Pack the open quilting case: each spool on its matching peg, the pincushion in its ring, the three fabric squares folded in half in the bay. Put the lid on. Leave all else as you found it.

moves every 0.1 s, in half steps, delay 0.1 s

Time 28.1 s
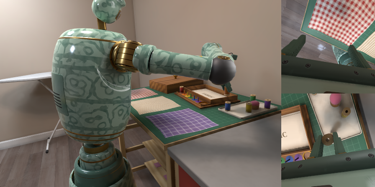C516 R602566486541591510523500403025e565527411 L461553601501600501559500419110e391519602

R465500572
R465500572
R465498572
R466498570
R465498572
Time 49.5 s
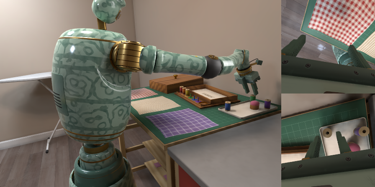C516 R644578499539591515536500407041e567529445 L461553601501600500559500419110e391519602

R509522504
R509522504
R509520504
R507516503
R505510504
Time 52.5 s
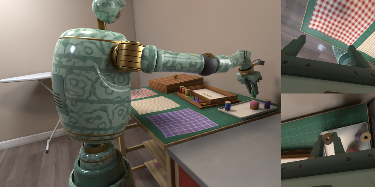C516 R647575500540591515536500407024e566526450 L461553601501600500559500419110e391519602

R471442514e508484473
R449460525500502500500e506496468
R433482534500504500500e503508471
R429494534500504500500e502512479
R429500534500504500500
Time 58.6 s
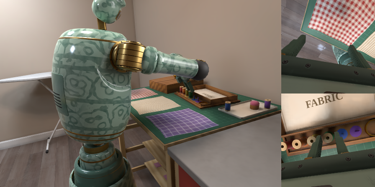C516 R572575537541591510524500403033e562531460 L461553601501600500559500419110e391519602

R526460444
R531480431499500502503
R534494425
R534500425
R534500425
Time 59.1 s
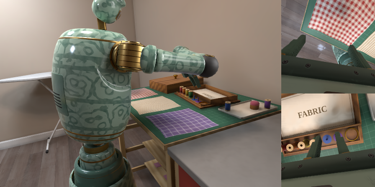C516 R580568521541591511524501403036e567528443 L461553601501600500559500419110e391519602

R534500425
R534500425
R534500425498500499503
R534500425
R532500424499502502500
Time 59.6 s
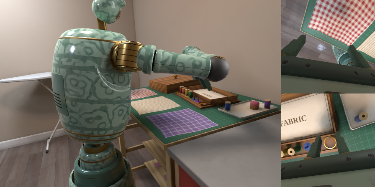C516 R588568501541590510524500403036e567528422 L461553601501600500559500419110e391519602

R534500425
R533500427500500500503
R531506433
R529512443
R523522464
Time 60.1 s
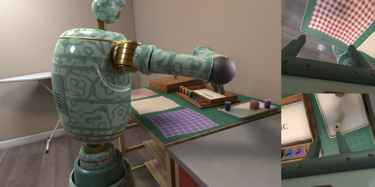C516 R597569483541591510524500403040e563527405 L461553601501600500559500419110e391519602

R515530484
R510528495
R506522500
R502510501
hold
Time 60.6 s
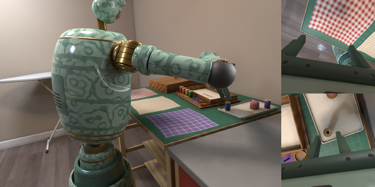C516 R600576479541591510524500403040e562529404 L461553601501600500559500419110e391519602

hold
R503508499
R506518500
R510526502
R511528504
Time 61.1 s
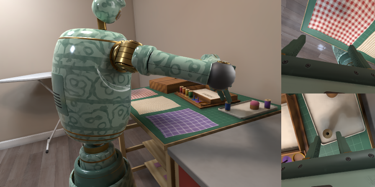C516 R602579480541590510524500403040e562530404 L461553601501600500559500419110e391519602

R512528502
R510524502500500500497
R508518501
R504512501
hold
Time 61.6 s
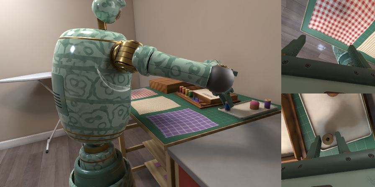C516 R604585480541591510524500403037e562533406 L461553601501600500559500419110e391519602

hold
hold
R500498500500500500496
hold
R500500500500500500496
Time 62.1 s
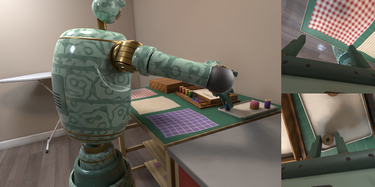C516 R605585480541591510524500403033e562533406 L461553601501600500559500419110e391519602

R498500499
R498500499500500500496
hold
R500498500500500500496
hold
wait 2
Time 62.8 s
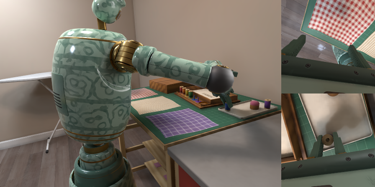C516 R604585480541591510524500403025e562533406 L461553601501600500559500419110e391519602

R499488497
R499476497
R500462500
R500452500
R499440502
R495432507
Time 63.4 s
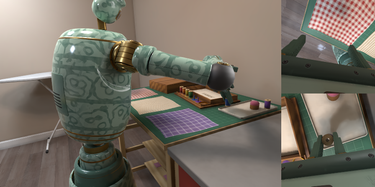C516 R604577480541591510524500403025e563529406 L461553601501600500559500419110e391519602

R484440526
R472458545
R464478559
R460492564
R459498566
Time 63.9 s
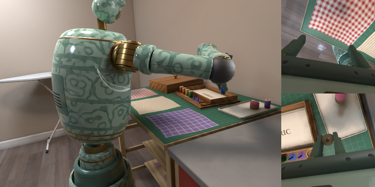C516 R598566490541591510524500403025e567527416 L461553601501600501559500419110e391519602

R459500568
R459498568
R457498567
R457498567501500498500
R457500567
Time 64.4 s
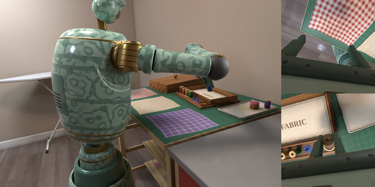C516 R587566508541591510524500403025e568527434 L461553601501600501559500419110e391519602

R459498566
R457500565
R462506558
R468514550
R479526531
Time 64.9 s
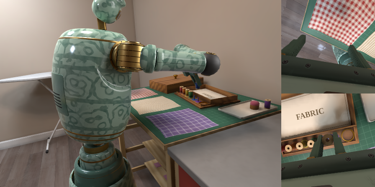C516 R577567525541591509524499403025e566527451 L461553601501600501559500419110e391519602

R491534512
R497530501
R498520499
hold
hold
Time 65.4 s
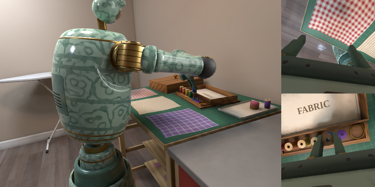C516 R575574528541591510524500403025e565530452 L461553601501600500559500419110e391519602

hold
R498504499
R498508499
R498510499
R498510499
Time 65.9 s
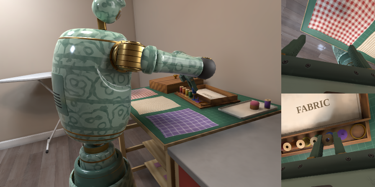C516 R575575528541591510524500403025e565531452 L461553601501600500559500419110e391519602

R498510499
R498510499
R498510499
R498512499
R501514498
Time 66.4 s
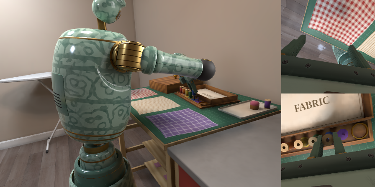C516 R575578528541591510524500403025e564533452 L461553601501600500559500419110e391519602

R501516498
R501516498
R498514499
R498512499
R498510499
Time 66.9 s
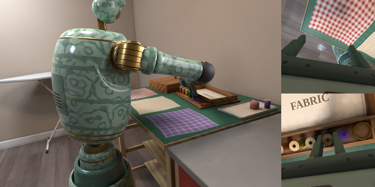C516 R575583528541591510524500403025e563535452 L461553601501600500559500419110e391519602

R500506500
R500504500
hold
hold
R498498499500500500510
R498498499500500500507
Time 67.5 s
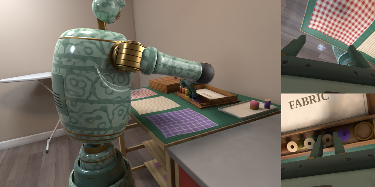C516 R575584528541591510524500403025e563536452 L461553601501600500559500419110e391519602

hold
hold
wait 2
R501488498
R501476498
R501462496
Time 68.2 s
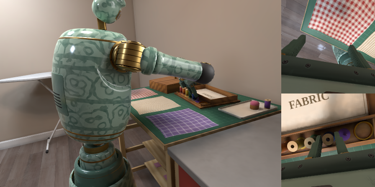C516 R575582528541591510524500403032e564535452 L461553601501600500559500419110e391519602

R507454494
R520446486
R533448476
R546462464
R558478456
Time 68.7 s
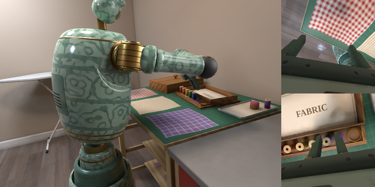C516 R580570524541591510524500403032e567528447 L461553601501600500559500419110e391519602

R564490452
R565496450500500500503
R562500451
R560500450
R562500451
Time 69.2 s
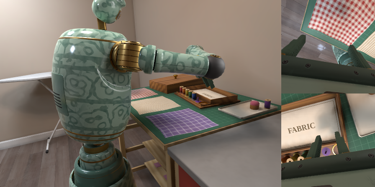C516 R596568512541591510524500403035e568528434 L461553601501600500559500419110e391519602

R564500452
R564500452
R561500453500500500500
R562498451
R562498451500500500503
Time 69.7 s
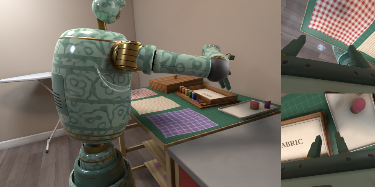C516 R613568499541591510524500403035e568528425 L461553601501600500559500419110e391519602

R563498449
R563500449
R562500451500500500500
R561500453
R561498453
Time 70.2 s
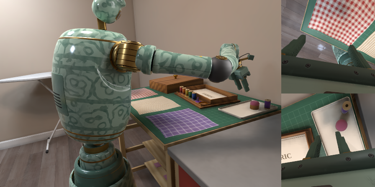C516 R630568486541591510524500403038e567527421 L461553601501600500559500419110e391519602

R561498453500500500503
R557504458
R548512465
R533524481
R519530495
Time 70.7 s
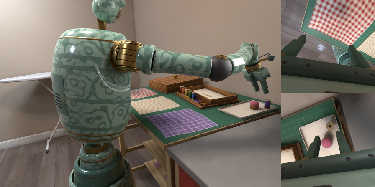C516 R645570475541591511524501403041e568527424 L461553601501600500559500419110e391519602

R511528500
R504518500
R502508501
R500502500
hold
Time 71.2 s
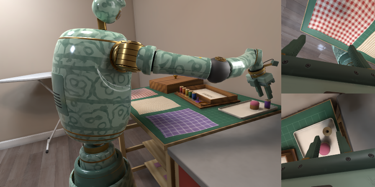C516 R647576475541591511524500403041e567529426 L461553601501600501559500419110e391519602

hold
R502504501
R506512502500500500497
R509518504
R510522502
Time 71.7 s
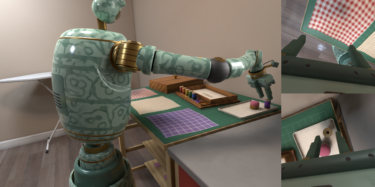C516 R648578476541591510524500403038e567530428 L461553601501600500559500419110e391519602

R511524504
R512522502
R511518504
R508516501
R506512502
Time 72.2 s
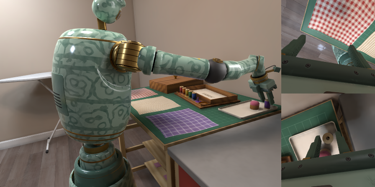C516 R651584477541591511524500403038e567531433 L461553601501600500559500419110e391519602

R504508500
hold
hold
hold
R500498500500500500496
hold
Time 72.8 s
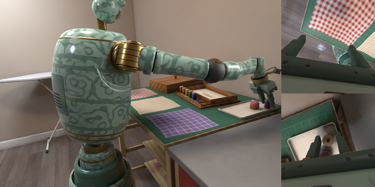C516 R652585477541591510524500403036e567531435 L461553601501600500559500419110e391519602

R500498500500500500496
hold
R498500499500500500496
hold
R498500499500500500496
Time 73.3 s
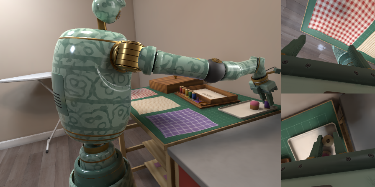C516 R652585477541591510524500403026e567531435 L461553601501600500559500419110e391519602

hold
R501498498500500500496
hold
hold
hold
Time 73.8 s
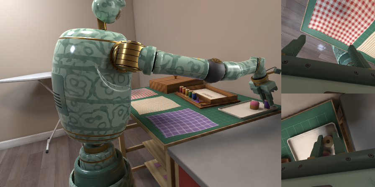C516 R652585477541591510524500403024e567531435 L461553601501600500559500419110e391519602

R498486499
R498474499
R500460500
R500452500
R497438501
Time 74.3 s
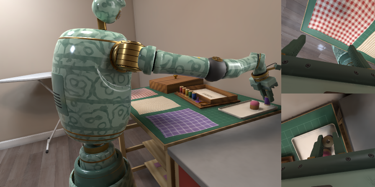C516 R652578477541591510524500403024e568529434 L461553601501600500559500419110e391519602

R490430505
R468442516
R449462527
R436482533e499500470
R430494537500502500500
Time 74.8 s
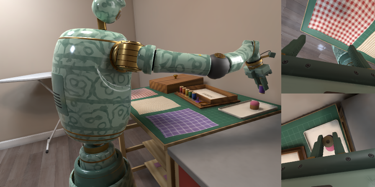C516 R643566482541591510524500403024e568526427 L461553601501600500559500419110e391519602

R426500540
R425502539
R426502540
R427500538
R429500539
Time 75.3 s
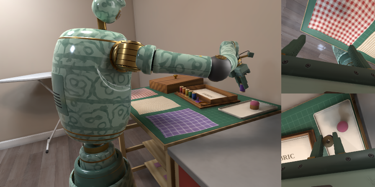C516 R624566492541590510523500403024e568528424 L461553601501600500559500419110e391519602

R429500539
R426500540500498500500
R425500539
R427500538500500500500
R429498539
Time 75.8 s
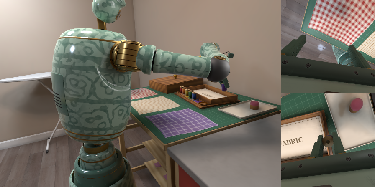C516 R605566502541590510524500403024e568528428 L461553601501600500559500419110e391519602

R428498541
R427498538
R427500538
R430500537
R435506535
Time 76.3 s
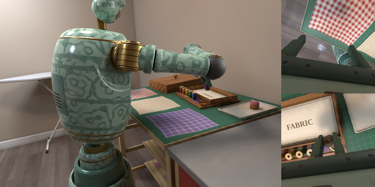C516 R586566513541591510524500403024e568527437 L461553601501600501559500419110e391519602

R445514530
R465526519
R484532509
R496530500
R498522499
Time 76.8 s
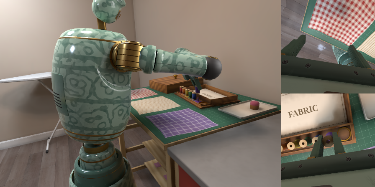C516 R578572517541591509524500403024e567530442 L461553601501600500559500419110e391519602

hold
hold
hold
R501504498
R503508499
R502510501501500498500
